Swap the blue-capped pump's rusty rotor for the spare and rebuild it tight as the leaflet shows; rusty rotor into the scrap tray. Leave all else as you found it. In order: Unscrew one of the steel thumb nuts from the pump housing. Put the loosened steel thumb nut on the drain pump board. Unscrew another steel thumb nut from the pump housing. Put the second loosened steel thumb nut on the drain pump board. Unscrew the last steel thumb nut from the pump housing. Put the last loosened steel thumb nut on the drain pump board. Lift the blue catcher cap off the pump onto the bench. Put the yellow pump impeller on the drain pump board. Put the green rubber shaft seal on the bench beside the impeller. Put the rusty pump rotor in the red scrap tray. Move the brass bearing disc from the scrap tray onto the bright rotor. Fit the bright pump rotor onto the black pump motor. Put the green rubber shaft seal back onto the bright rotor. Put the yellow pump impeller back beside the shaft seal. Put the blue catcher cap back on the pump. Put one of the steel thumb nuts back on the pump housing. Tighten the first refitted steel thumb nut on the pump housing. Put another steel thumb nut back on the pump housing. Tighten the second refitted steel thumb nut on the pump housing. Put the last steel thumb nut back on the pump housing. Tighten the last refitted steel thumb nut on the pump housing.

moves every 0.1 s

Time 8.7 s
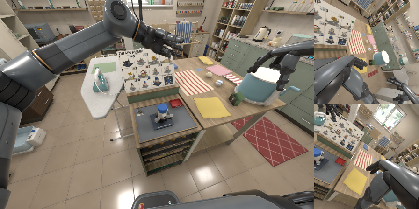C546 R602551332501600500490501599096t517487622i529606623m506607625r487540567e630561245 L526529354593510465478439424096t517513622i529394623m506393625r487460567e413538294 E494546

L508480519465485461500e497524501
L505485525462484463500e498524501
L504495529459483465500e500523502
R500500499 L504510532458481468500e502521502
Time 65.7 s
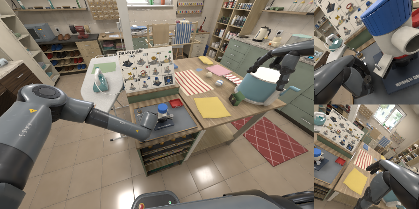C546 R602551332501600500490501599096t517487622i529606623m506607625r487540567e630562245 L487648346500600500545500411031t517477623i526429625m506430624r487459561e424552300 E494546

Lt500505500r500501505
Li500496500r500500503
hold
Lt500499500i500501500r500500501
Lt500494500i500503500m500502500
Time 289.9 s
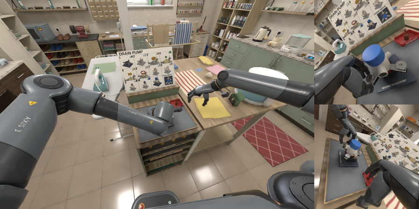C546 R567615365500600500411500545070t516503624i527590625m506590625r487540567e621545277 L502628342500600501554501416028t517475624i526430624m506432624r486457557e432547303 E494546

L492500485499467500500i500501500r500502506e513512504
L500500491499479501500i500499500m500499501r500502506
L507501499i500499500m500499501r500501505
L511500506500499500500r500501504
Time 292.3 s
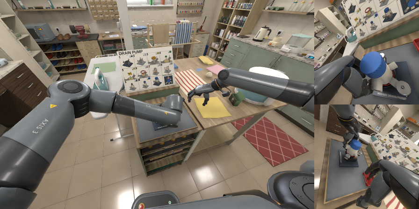C546 R567614365500600500411500545070t516503624i527590625m506590625r487540567e621544277 L504628348500600500577500437030t516476623i526431624m506430625r487460566e441551304 E494546

R499500500 L492500492i500499500e494495500
L491500488t500498500
L487500490
L482501495
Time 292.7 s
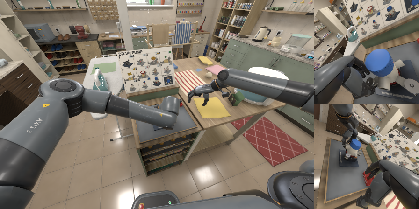C546 R567615365500600500411500545070t516503624i527590625m506590625r487540567e621545277 L500628344500600500577500437033t518480624i526430624m506430625r487460566e437550304 E494546

R498499500 L482501498t499495500
L499500489t499494499
R499500500 L519500480t500494499
L523500489t500499500
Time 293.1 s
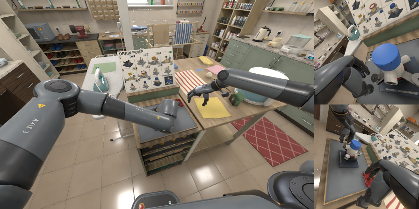C546 R567614365500600500411500545070t516503624i527590625m506590625r487540567e622545277 L501629339501600500577500437028t517475623i526430624m506430625r487460566e437551303 E494546

L518500506t500501500
L514500515t500502500
L512500517
R501500500 L501500518i499505500e506497501
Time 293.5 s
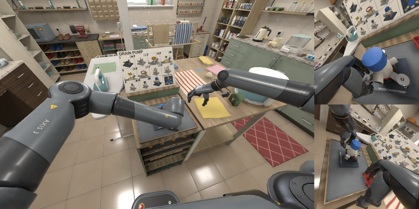C546 R567615365500600500411500545070t516503624i527590625m506590625r487540567e621545277 L506629344500600500578500437031t516476623i526429625m506429625r487460566e443552304 E494546

L489499517
L487499506i500501500
R498499501 L491499493
L490500488i500499500
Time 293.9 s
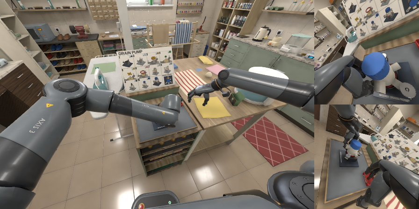C546 R567614365500600500411500545070t516503624i527590625m506590625r487540567e621545277 L503628346500600500577500437031t518478624i526431625m506430625r487460566e440550304 E494546

R499500500 L487500490i500499500
L483501495t499496500
L482501498
L494500489t500494500
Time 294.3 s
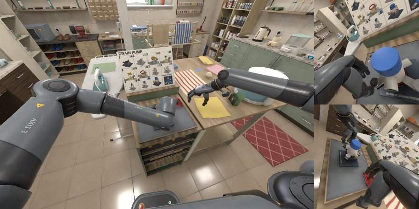C546 R567614365500600500411500545070t516503624i527590625m506590625r487540567e621545277 L497628344500600500577500437032t516478624i526430625m506430625r487460566e434550303 E494546

L510500479
L512500483t500500499e509498502
L506500493t500501500e505497501
hold
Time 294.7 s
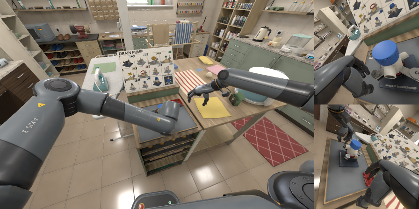C546 R567614365500600500411500545070t516503624i527590625m506590625r487540567e621545277 L500628338500600500577500437029t517475623i526430625m506430625r487460566e435549304 E494546

Lt500501500
hold
hold
hold
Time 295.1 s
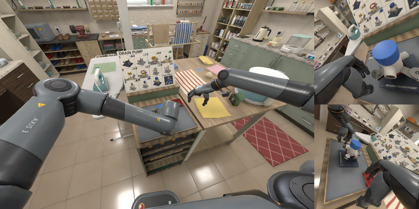C546 R567614365500600500411500545070t516503624i527590625m506590625r487540567e621545277 L500628337500600500577500437030t517476623i526430625m506430625r487460566e436549303 E494546

hold
L500500499
L500500499
hold
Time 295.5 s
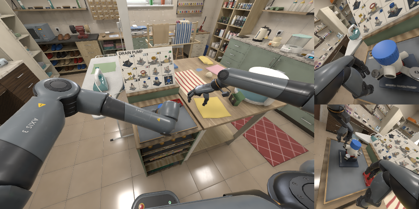C546 R567614365500600500411500545070t516503624i527590625m506590625r487540567e621545277 L500628337500600500577500437030t517476623i526430625m506430625r487460566e436549303 E494546

hold
L505501501
L510501503
L511500507
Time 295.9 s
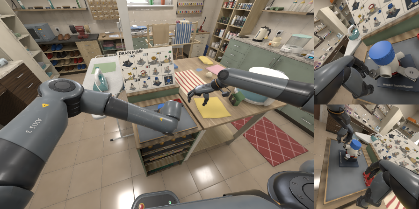C546 R567614365500600500411500545070t516503624i527590625m506590625r487540567e621545277 L503629338500600500577500437030t517476623i526429625m506430625r487460566e438550304 E494546

L511500511
L514500515
L514500516i500504500
L501500517i500505499
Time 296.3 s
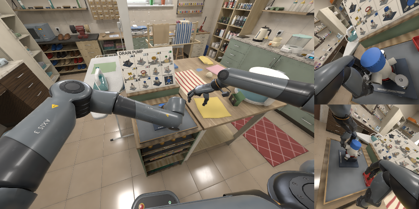C546 R567614365500600500411500545070t516503624i527590625m506590625r487540567e621545277 L507629344500600500578500437031t517476623i526430625m506428625r487460566e443551304 E494546

L488499517
L486499506i500500499
L491500493i500499500
L492500488
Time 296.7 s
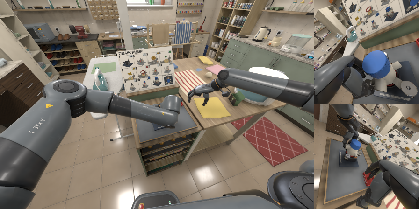C546 R567614365500600500411500545070t516503624i527590625m506590625r487540567e621545277 L502628345500600500577500437032t518479624i526430624m506430625r487460566e440551304 E494546

L488500490t499497500e489496499
L483500495e486494498
L483500498t499495500
L500500489
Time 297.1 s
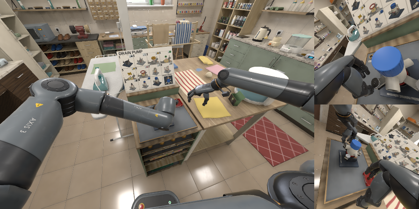C546 R567614365500600500411500545070t516503624i527590625m506590625r487540567e621545277 L497628343500600500578500437030t516477624i526430624m506430625r487460566e434549303 E494546

L519501479t500496499
L523500489t500500499
L517500506t500501500
L514499515
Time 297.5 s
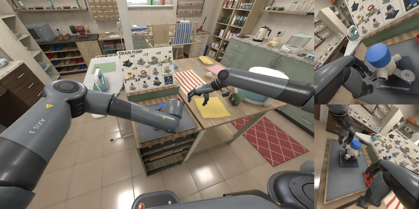C546 R567614365500600500411500545070t516503624i527590625m506590625r487540567e621545277 L504628341500600500578500437031t516476623i526425625m506430625r487460566e440551304 E494546

L513500517
R501500500 L501500519i499506500
L489499517i500503500e494494500
L488499505i500501500e490494499
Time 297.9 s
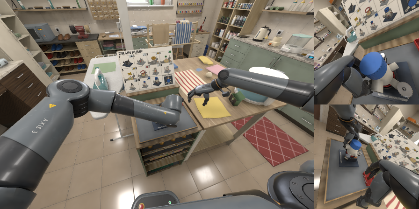C546 R567614365500600500411500545070t516503624i527590625m506590625r487540567e621545277 L503629348500600500578500437030t516477624i526431625m506430625r487460566e441551304 E494546

R498500500 L492499493t501500500i500499500
L490500488
L487500490
L483501495
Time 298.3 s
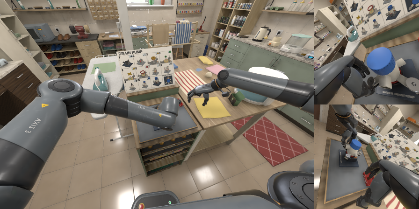C546 R567614365500600500411500545070t516503624i527590625m506590625r487540567e621545277 L499628343500600500577500437033t517479624i526430625m506430625r487460566e437550304 E494546

L483501498t499496499
L500500489t500496499
L520500480t500496499
L524500489t500499500
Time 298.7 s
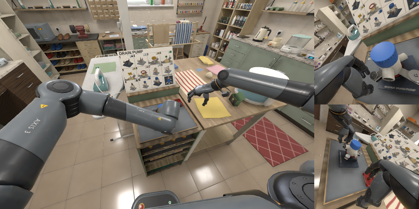C546 R567614365500600500411500545070t516503624i527590625m506590625r487540567e622545277 L502629338500600500577500437029t517475623i526430625m506430625r487460566e437551304 E494546

L518500506t500501500e519501503
L514499516e517498502
L513500517i500505499
L501500518i499506499
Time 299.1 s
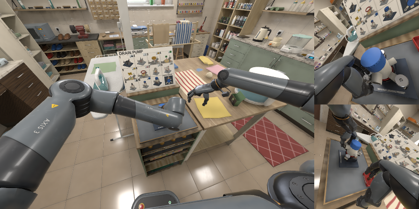C546 R567614365500600500411500545070t516503624i527590625m506590625r487540567e621545277 L507629344500600500578500437031t517476623i526430625m506428625r487460566e444551304 E494546

R502500499 L489499517i500502499
L487499505
R499499500 L491500493i500499500
L491500488
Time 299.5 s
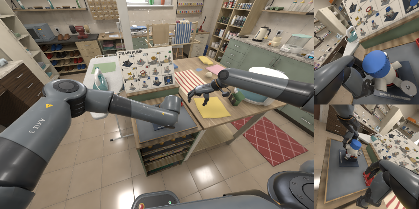C546 R567614365500600500411500545070t516503624i527590625m506590625r487540567e621545277 L502628345500600500577500437032t518479624i526430624m506430625r487460566e440551304 E494546

R499500500 L487500490t499498500
L483501495t499497500
L484500498t499496500
L501500489t500496500
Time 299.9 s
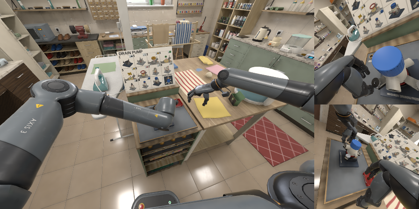C546 R567614365500600500411500545070t516503624i527590625m506590625r487540567e621545277 L497628343500600500578500437030t516477624i526430624m506430625r487460566e434550303 E494546

L519500480e515500503
L523500489t501500500
L518500506t500501500
L514500515
